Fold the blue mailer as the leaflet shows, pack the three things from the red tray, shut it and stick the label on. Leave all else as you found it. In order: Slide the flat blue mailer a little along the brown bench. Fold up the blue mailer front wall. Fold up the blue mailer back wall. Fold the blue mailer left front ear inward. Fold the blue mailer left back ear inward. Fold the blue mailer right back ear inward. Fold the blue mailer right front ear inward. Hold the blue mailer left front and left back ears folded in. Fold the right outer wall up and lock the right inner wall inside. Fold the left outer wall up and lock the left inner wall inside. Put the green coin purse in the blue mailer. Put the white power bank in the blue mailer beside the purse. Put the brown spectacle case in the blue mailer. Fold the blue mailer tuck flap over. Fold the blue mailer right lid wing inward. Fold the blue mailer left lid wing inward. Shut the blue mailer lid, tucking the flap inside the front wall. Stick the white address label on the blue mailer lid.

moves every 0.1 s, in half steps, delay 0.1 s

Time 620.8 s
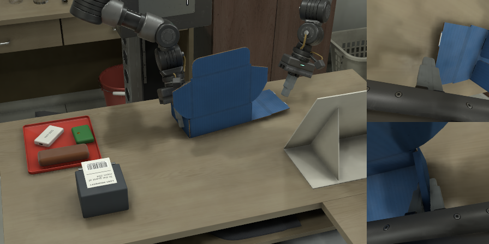C534 R500759631524588459408506461009e430667653 L583759675465589471415457471000e626679752

R500500500505500489500 L455506482497500506500e491504479
R500500500502500498500 L451484478490500501500
R500500500499500504500 L459470477485500496510
R503500504497500510500e531486506 L462454473479502493507
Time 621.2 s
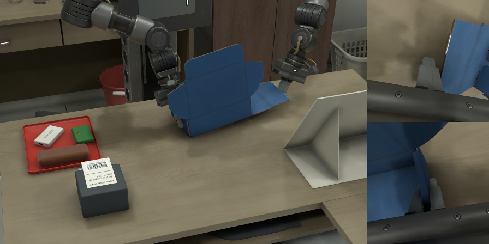C534 R499759630530587462409514461009e424669652 L576761672463587469416454472000e624681749

R505500503494500513500 L463446469477500491522
R504502501494500515500 L463442465475502493500
R502502502494500515500 L462446461475502497538
R500500500495500511500 L464450456474504502500
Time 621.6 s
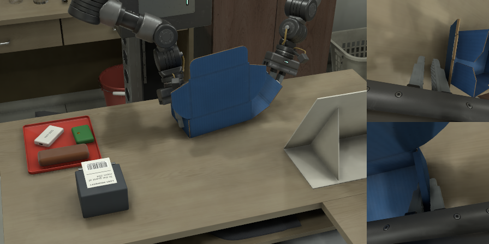C534 R500759631523588459408505460009e431667654 L568751666467583456413455479021e623677748

L464460454472506502525
L457476449472506502500
L449492448474504500504
L449506452477502497500e478520459
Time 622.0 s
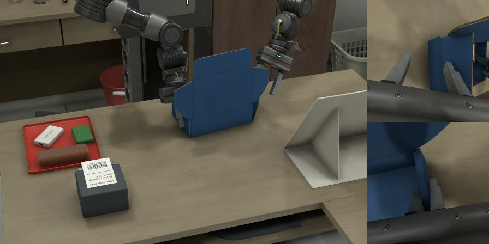C534 R500759631519588457408501461009e435666654 L561743657465574443413452491060e622678745

L452512462483502496495e479514463
R503500504 L452518470487500496500
L450524476493498495486
L464532485502490488500
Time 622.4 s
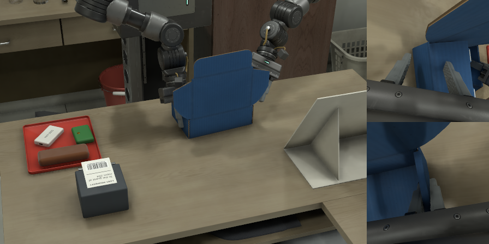C534 R499759630518588456407500462009e435666654 L551745649465567434412453499057e618682738

L485542494513482476500
L498548498528472466497
L500550500539466460489
L503544506539468460500
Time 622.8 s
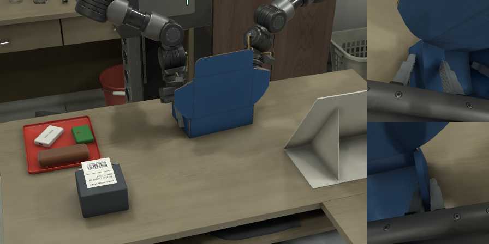C534 R500759631518588456408500461009e435666654 L546752647482575437407466486045e607679725

L503540510530474466490
L506532511521482475490
L503522510514488482488
L507512509509492489500
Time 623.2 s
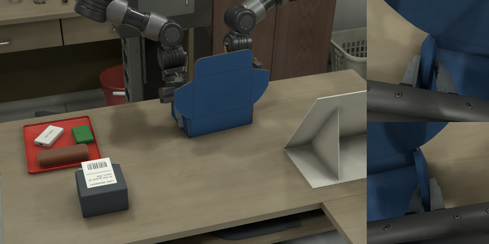C534 R500759631519588457408500461009e435666654 L547758648512587453407493464028e586672710

L509510509505496493490
L511508509503498495490
L513508506503500495490
L511508505505500495490e492492497
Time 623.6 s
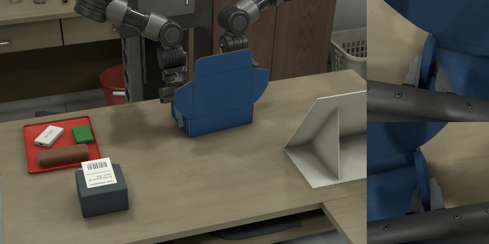C534 R500759631519588457408500460009e435666654 L547758649516588455408497461022e583671708

L509510505505500495490
L506510503503500495491
L505510503503500495492
L504510501
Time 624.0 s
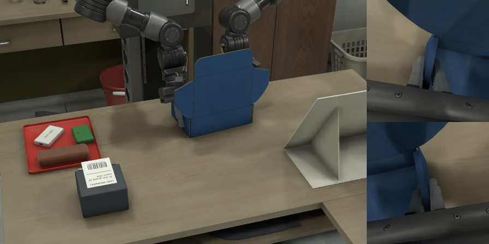C534 R500759631519588457408500460009e435666654 L548758650517588456408498461014e583670708

L500510500504500497497
L500508500
L500508500502500502497
hold
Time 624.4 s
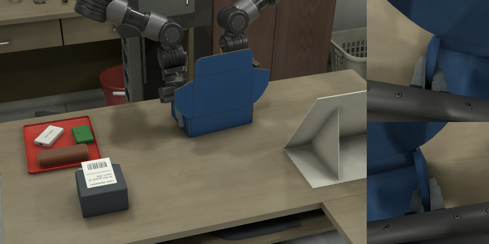C534 R500759631519588456408500460009e435666654 L549758650519588456408501461009e582670708

R502500500502500500508 L500512500500500502500
L500516500498500500500
L500522500496500499500
L500528500494500497500
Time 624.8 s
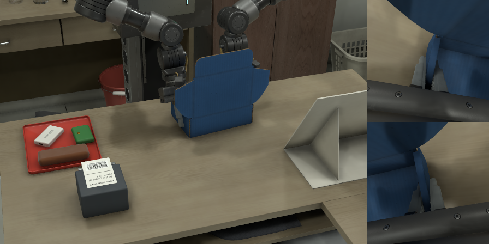C534 R500759631519588457408500460009e435666654 L549758650519588456408500460009e582670708

R502502500500500500508 L498534500494502497508
L498538502494500499500
L498542502496500501508
L500536500
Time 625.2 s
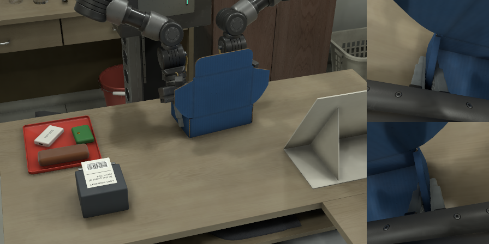C534 R500759631519588456408500461010e435666654 L549759650521586453408500461010e582671707

hold
L502532498
hold
hold
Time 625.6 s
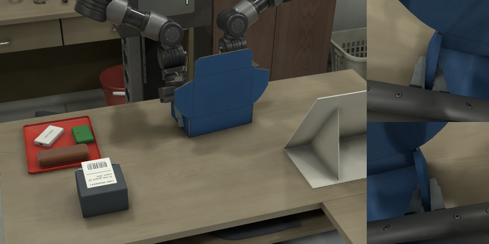C534 R500759631519588456408500461009e435666654 L549760650520587454408500460010e582672707

R504502497502500500510
R504502497502500500506
hold
hold
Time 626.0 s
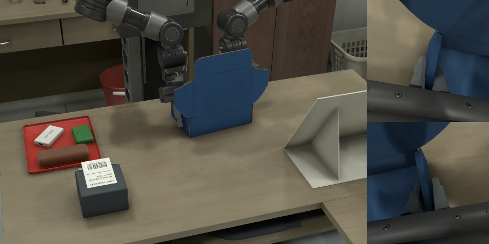C534 R500759631519588457408500461019e435666654 L549760650519587454408500460010e582672707

L502530498491500495510
L502532498491500495504
hold
hold
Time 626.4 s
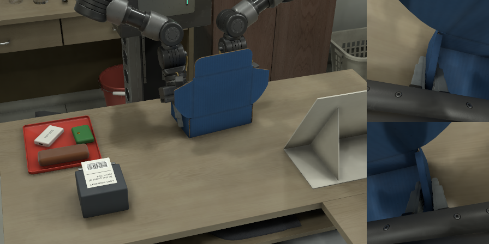C534 R500759631519588457408500461015e435666654 L549760650520587455408500461015e582672707

L504530497489500495500
hold
hold
hold
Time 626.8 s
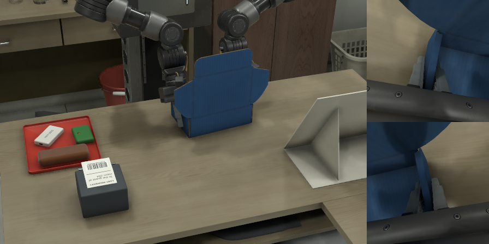C534 R500759631519588457408500461015e435666654 L548761650518588455408499461014e583672707

hold
hold
R501504496
hold
R501504496
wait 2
R502502498496500499500 L502514498493500495503
R500494502494500497505 L498494502495500497506
R494460515 L494458513
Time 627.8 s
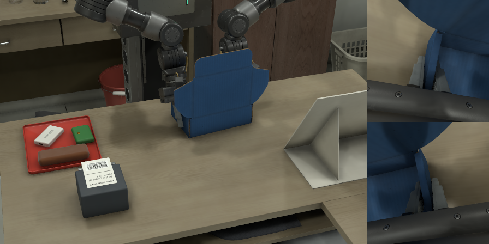C534 R500759631519588456408500461015e435666654 L548761650518588456408499461016e583672707

R484420530498500500509 L490420528494498497504e492436513
R470398532 L491394536497494505500e494400529
R459406522502500502506 L496394533504490512500e510404541
R437438500506502503500 L503420524509486521500e528438543
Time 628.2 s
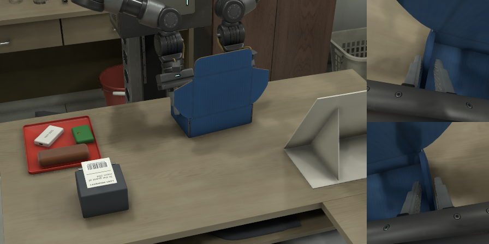C534 R497747635520587454408500461025e431657657 L546748654518587455408498460024e582660710

R417472483508502503506 L506452513512482529500
R400492475508502503500e400490504 L511470509514480532500
R390496477511500505506 L512472511515480534503
R386492477511500505500 L510470513515478536500
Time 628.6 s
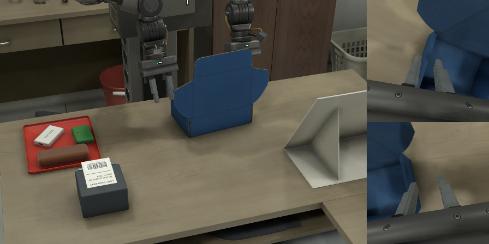C534 R482738633518589458408500462037e414650658 L547735658507593463415486449024e589652718

R384494477511502505506 L512470515516476540500
R386496475511502505500 L512470511518474542500
R386498475511502505505e401512526 L514470510518474542500
R390504475511502505500e409514529 L511470509518474542500
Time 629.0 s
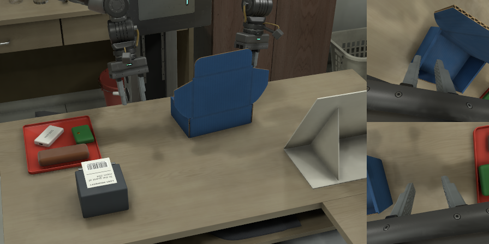C534 R459737629515592464407500462049e392652661 L550729661486595472431471434027e599655725

R392514476509502505506e419520527 L511468507518474542500
R392530476509502505500e427532524 L510468503518474542500
R396542476509502505505e434536521 L510468497516476540500
R396552478509502505500e434550519 L509468493518474542500
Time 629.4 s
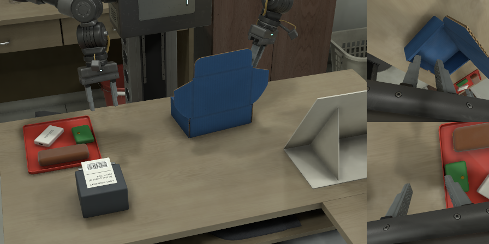C534 R437739624512595471407500463060e375656667 L552723662464591479454463419027e607659731

R407550480508502503500e444556516 L509464489518474544500
R438534488 L510462483518472546500
R475514495502500502500 L509462477518472546503
L511462474518474544500
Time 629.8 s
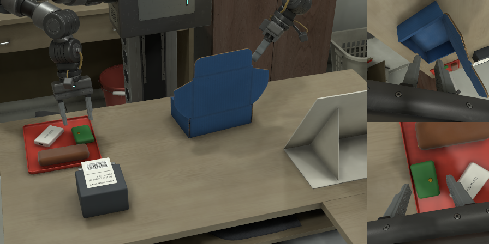C534 R419749620510597476407501464065e363666670 L553715660441579481481464409027e612665735

L512462472516474544500
L510462468516474542500
L508462467518474542500
L508460467518474544500
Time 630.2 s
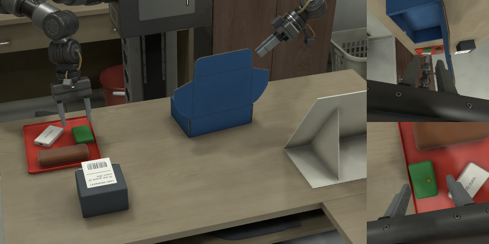C534 R419749620509597476407500464065e364666670 L556708654424561477508474404030e615673735

L510462466518472544500
L514462466516472544500
L514462468516476540500
L507476481510484527500
